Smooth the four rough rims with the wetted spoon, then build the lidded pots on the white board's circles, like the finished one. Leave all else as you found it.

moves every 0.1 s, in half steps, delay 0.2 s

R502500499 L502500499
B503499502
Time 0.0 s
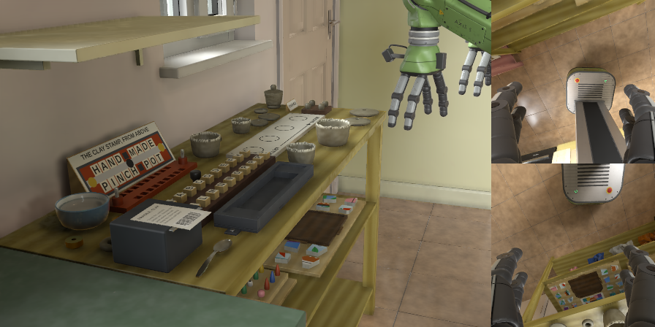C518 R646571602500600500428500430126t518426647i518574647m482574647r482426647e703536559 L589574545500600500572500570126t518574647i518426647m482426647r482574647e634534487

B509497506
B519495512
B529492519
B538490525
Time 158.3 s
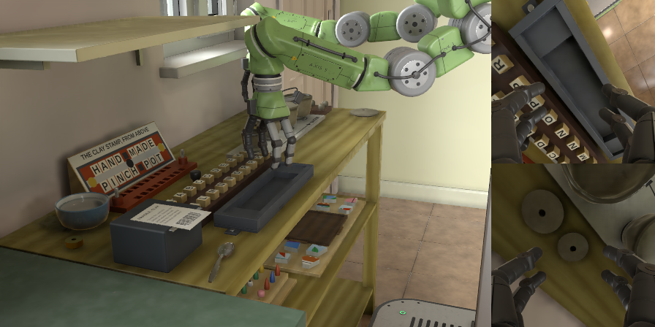C518 R508597699500600499544499410078t519453647i518547647m482547647r482454647e578540668 L509596548500600500551500414073t519545646i518456646m482456646r482545646e584552553

hold
hold
hold
hold
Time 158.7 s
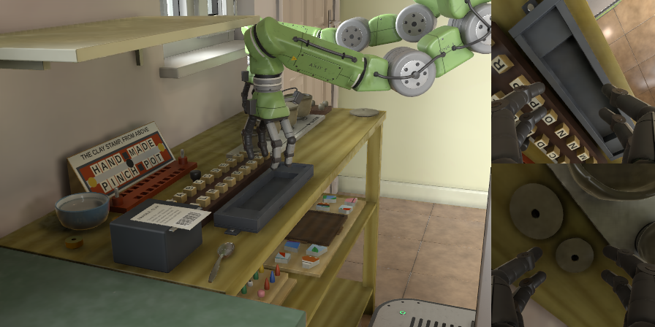C518 R508604699500600500544500410078t519453647i518547647m482547647r482454647e579544668 L509596548500600500551500414073t519545646i518456646m482456646r482545646e584552553

hold
R502498499
hold
hold
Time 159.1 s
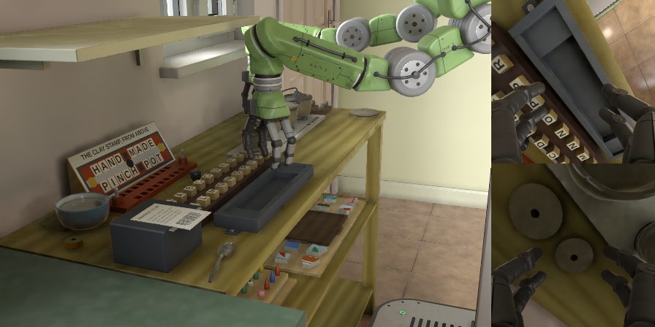C518 R508604699500600500544500410078t519453647i518547647m482547647r482454647e579544668 L509596548500600500551500414073t519545646i518456646m482456646r482545646e584552553

R501510498t500505500i500496500m500496500r500505500
R503524495
R503530495i500496500m500496500
R501528498t500504500i500495500m500496500r500505500
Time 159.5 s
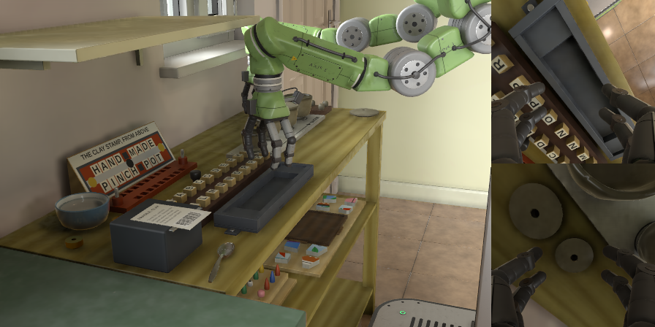C518 R508606699500600500544500410074t519455647i518545647m482546647r482456647e579544668 L509596548500600500551500414073t519545646i518456646m482456646r482545646e584552553

R502518499t500504500i500495500m500496500r500505500
R502510499t500504500i500495500m500495500r500505500
Rt500505500i500495500m500495500r500505500
Rt500505500i500495500m500495500r500505500
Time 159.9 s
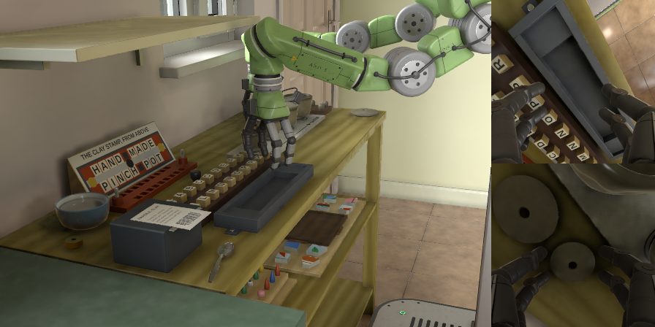C518 R508611698500600500544500410063t519461647i518540647m482541647r482461647e579546668 L509596548500600500551500414073t519545646i518456646m482456646r482545646e584552553

Rt500505500i500495500m500495500r500505500
Rt500505500i500495500m500495500r500505500
Rt500506500i500495500m500494500r500505500
Rt500506500i500494500m500494500r500506500
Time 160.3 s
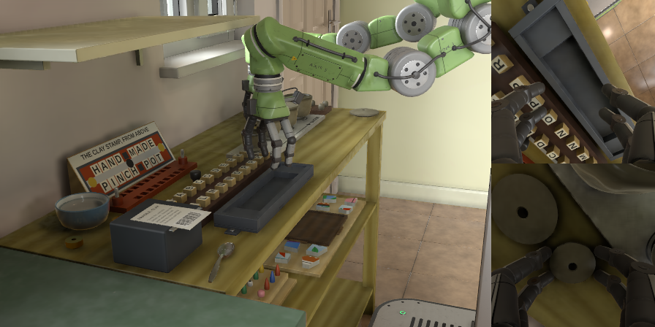C518 R508611698500600500544500410052t519466647i518534647m482535647r482466647e579546668 L509596548500600500551500414073t519545646i518456646m482456646r482545646e584552553

Rt500502499i500498499m500498499r500502499
Rt500505498i500492498m500493498r500507498
R502496499t500508498i500487497m500488497r500512497
R502488499t500510498i500484497m500485497r500515497
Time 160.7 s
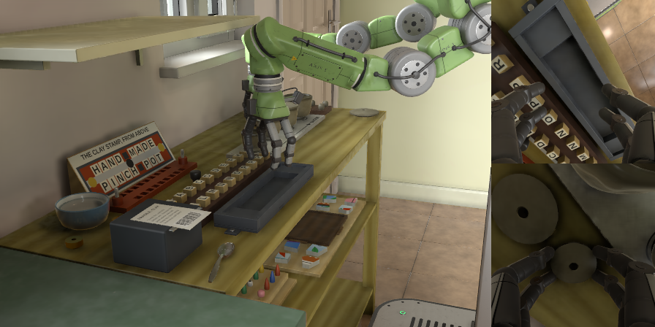C518 R508611698500600500544500410049t519469647i518533647m482533647r482469647e579546668 L509596548500600500551500414073t519545646i518456646m482456646r482545646e584552553

R502478499i500485497
R503458495
R501438489m500487497
R500418481
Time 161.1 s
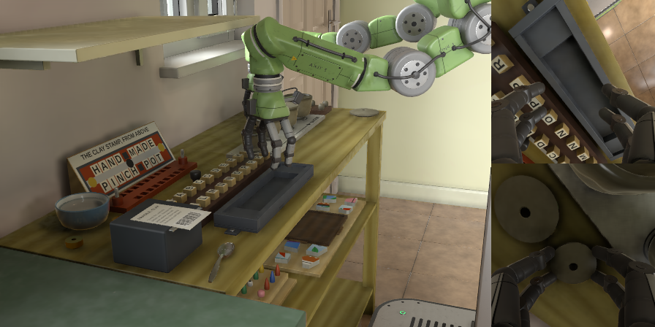C518 R508609698500600500544500410046t519470647i518532647m482531646r482470647e579545668 L509596548500600500551500414073t519545646i518456646m482456646r482545646e584552553

R500410473
R500420465
R499438454
R497462436e498478473 Le498502501
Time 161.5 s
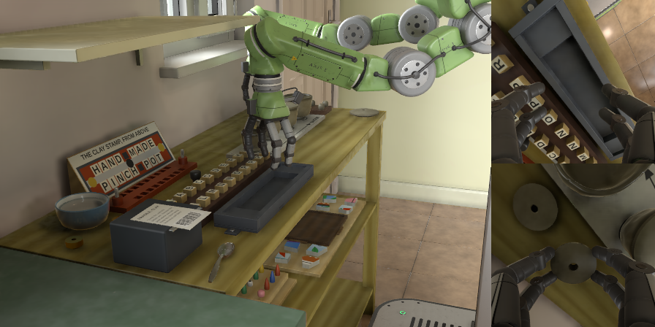C518 R507592694499600500544501410046t519470647i518532647m482531646r482470647e579539665 L509596548500600500551500414073t519545646i518456646m482456646r482545646e584552553

R494478420
R493492404
R494502393
R493506389
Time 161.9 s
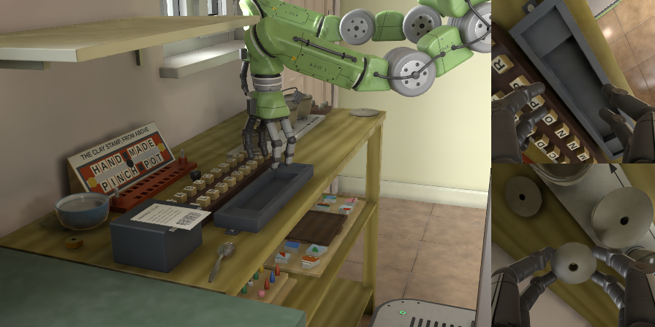C518 R506585680500600500544500410046t519470647i518532647m482531646r482470647e580538658 L509596548500600500551500414073t519545646i518456646m482456646r482545646e584552553

R493508389
R493510389
R493508389
R493508389
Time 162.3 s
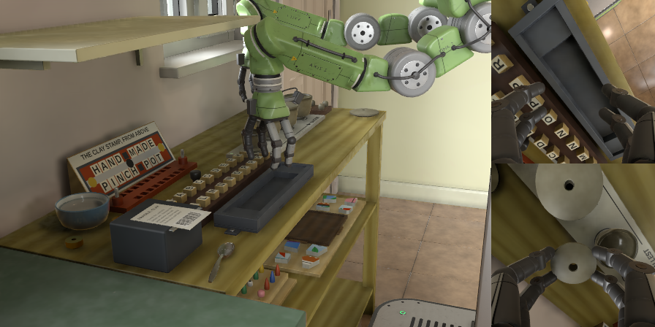C518 R504587657500600500544500410046t519470647i518532647m482531646r482470647e579540648 L509596548500600500551500414073t519545646i518456646m482456646r482545646e584552553

R494508391
R494510391
R494506397
R496506418
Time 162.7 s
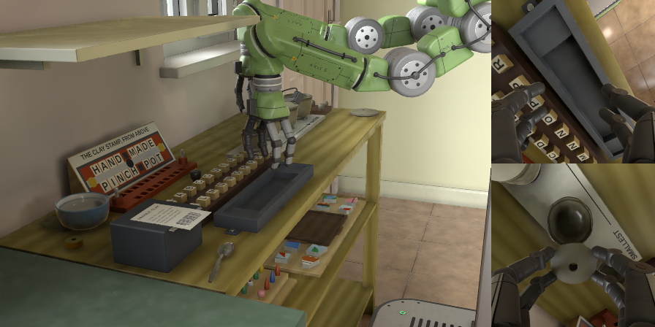C518 R502589634500600500544500410046t519470647i518532647m482531646r482470647e578542638 L509596548500600500551500414073t519545646i518456646m482456646r482545646e584552553

R498504444
R500500473
hold
R502498501
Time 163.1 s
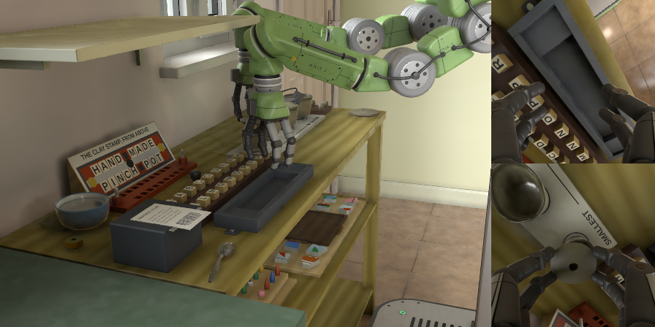C518 R501591619500600500544500410046t519470647i518532647m482531646r482470647e576541632 L509596548500600500551500414073t519545646i518456646m482456646r482545646e584552553

hold
R502500501
R502510501
R503522503
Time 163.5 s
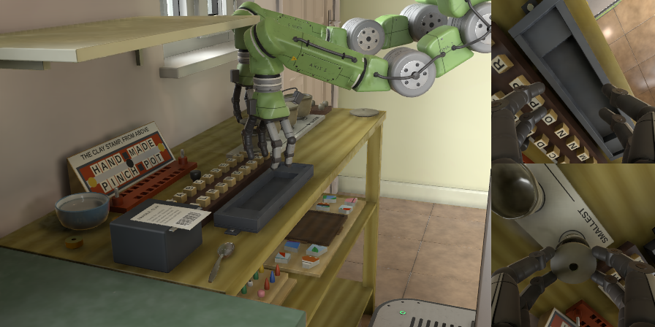C518 R501591618500600500544500410046t519470647i518532647m482531646r482470647e576541632 L509596548500600500551500414073t519545646i518456646m482456646r482545646e584552553

R503524503
R505522503
R502514501
R502510501
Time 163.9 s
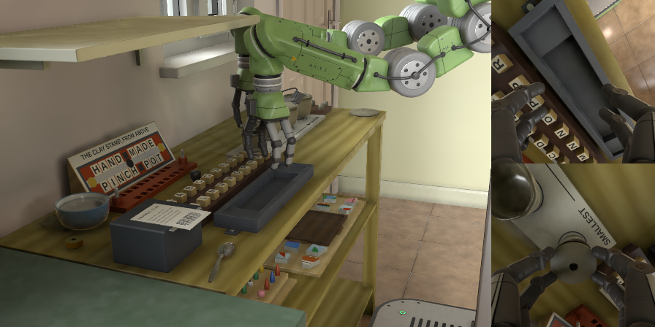C518 R501594618500600500544500410046t519470647i518532647m482531646r482470647e576543632 L509596548500600500551500414073t519545646i518456646m482456646r482545646e584552553

hold
hold
hold
hold
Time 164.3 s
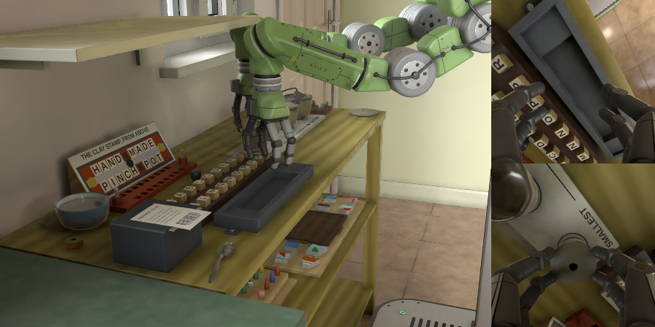C518 R501597618500600500544500410046t519470647i518532647m482531646r482470647e576544632 L509596548500600500551500414073t519545646i518456646m482456646r482545646e584552553

hold
R505500503
hold
hold
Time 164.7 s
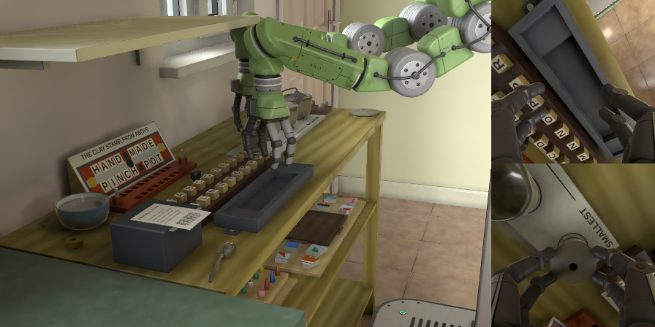C518 R501597618500600500544500410046t519470647i518532647m482531646r482470647e576545632 L509596548500600500551500414073t519545646i518456646m482456646r482545646e584552553

hold
Rt500505499i500493499m500493499r500507499
R502502501t500499500i500499500m500499500r500501500
Ri500501500m500501500r500499500
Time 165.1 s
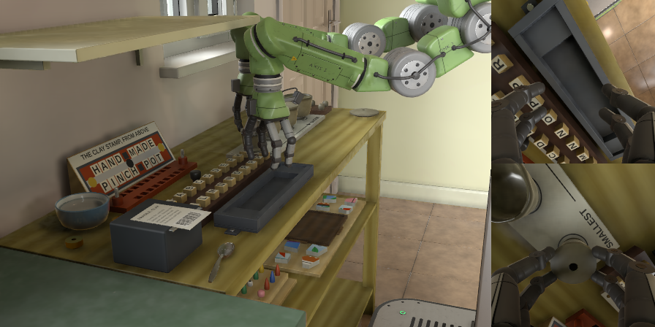C518 R501597618500600500544500410046t519470647i518532647m482531646r482470647e577545632 L509596548500600500551500414073t519545646i518456646m482456646r482545646e584552553

R502502501500502500500t500499500i500502500m500502500r500498500
R502500501t500498500i500502500m500502500r500498500
Rt500497500i500503500m500503500r500497500
R502496501t500491500i500508500m500508500r500492500
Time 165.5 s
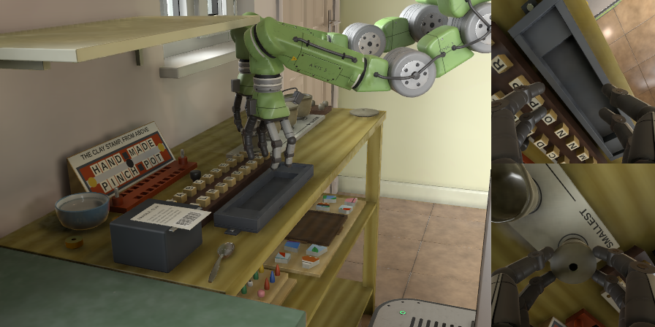C518 R501597618500600500544500410050t519468647i518534647m482533647r482468647e576545632 L509596548500600500551500414073t519545646i518456646m482456646r482545646e584552553

R502490499t499487500i500513500m500513500r500487500
R502480499t499484500i500516500m500516500r500483500
R502470501t500487500i500513500m500513500r500486500
R506468513t500492500
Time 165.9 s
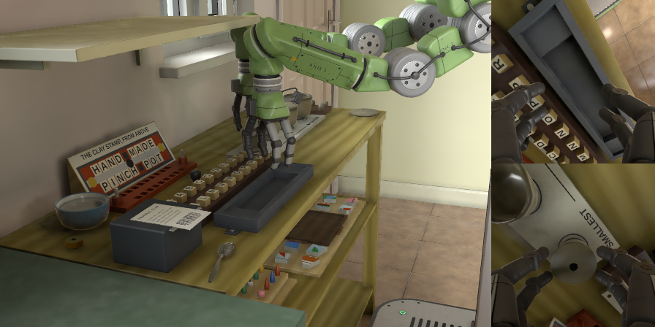C518 R501597618500600500544500410065t519459647i518541647m482540647r482460647e577544632 L509596548500600500551500414073t519545646i518456646m482456646r482545646e584552553

R506468527500504500500
R512476553500510500500
R515482577500514500500
R519488597500516500500
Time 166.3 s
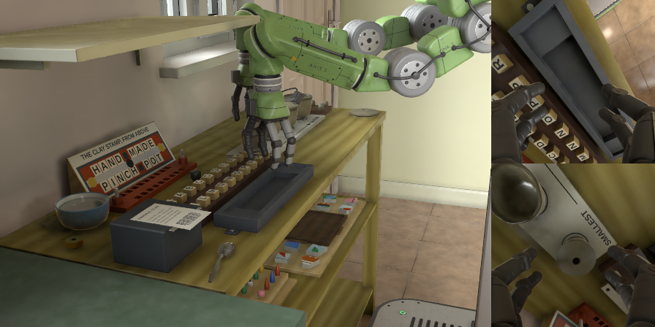C518 R502590622500600500542500409091t519446647i518553647m482553647r482447647e577542635 L509596548500600500551500414073t519545646i518456646m482456646r482545646e584552553

R519490603500518500500
R520492607499518498500
R521492609499518498500
R521494609502520499500
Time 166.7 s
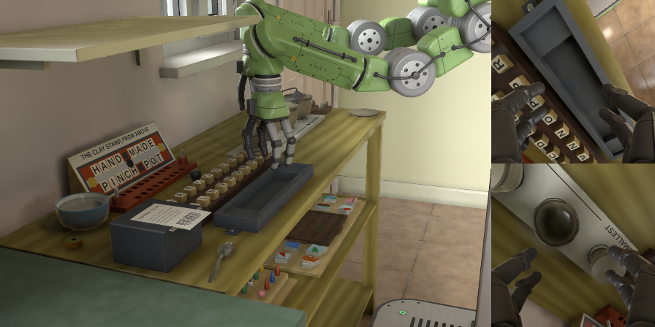C518 R505588641499600500531500405091t519446647i518553647m482553647r482447647e581543644 L509596548500600500551500414073t519545646i518456646m482456646r482545646e584552553

R519492609502520499500
R521494609502520499500
R521492609500518500500
R521494609500518500500
